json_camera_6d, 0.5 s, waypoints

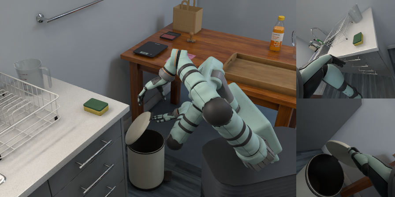R 100 168 2032, -22 77 60, -92 -37 15, 25, tips 47 87 62, 22 121 81, 4 129 86. L 17 8 1319, 1 84 54, 98 -12 17, 81, tips 13 10 103, 18 -89 104, 3 -90 105. Camera 1747, -1 -84 -54
{"right": {"position": [0.100, 0.168, 2.032], "rotation": [-0.334, 0.516, -0.789, -0.918, -0.369, 0.147], "gripper": 0.025, "thumb": [0.047, 0.087, 0.062], "index": [0.022, 0.121, 0.081], "middle": [0.004, 0.129, 0.086]}, "left": {"position": [0.017, 0.008, 1.319], "rotation": [-0.214, -0.530, 0.821, 0.977, -0.124, 0.174], "gripper": 0.081, "thumb": [0.013, 0.010, 0.103], "index": [0.018, -0.089, 0.104], "middle": [0.003, -0.090, 0.105]}}

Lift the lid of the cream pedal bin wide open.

{"right": {"position": [0.000, 0.118, 2.014], "rotation": [-0.329, 0.518, -0.789, -0.913, -0.388, 0.126], "gripper": 0.026, "thumb": [0.047, 0.087, 0.062], "index": [0.022, 0.121, 0.082], "middle": [0.004, 0.131, 0.083]}, "left": {"position": [0.017, 0.009, 1.319], "rotation": [-0.214, -0.531, 0.820, 0.977, -0.124, 0.174], "gripper": 0.081, "thumb": [0.013, 0.010, 0.103], "index": [0.018, -0.089, 0.104], "middle": [0.003, -0.090, 0.105]}}
